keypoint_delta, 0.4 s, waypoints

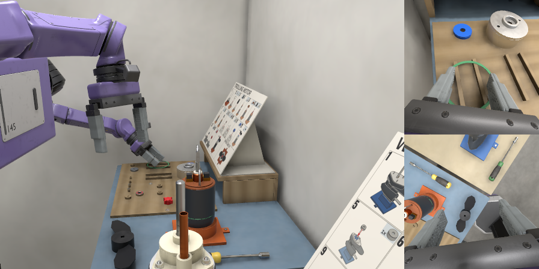R -163 200 686, 13 98 -12, -66 0 -75, 94. L -189 497 1412, 75 64 -16, -21 0 -98, 59. Base. Camera 535, 0 26 97, 100 0 0

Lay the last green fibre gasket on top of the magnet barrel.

R500500500 L500504499498502493502501509 B500500500
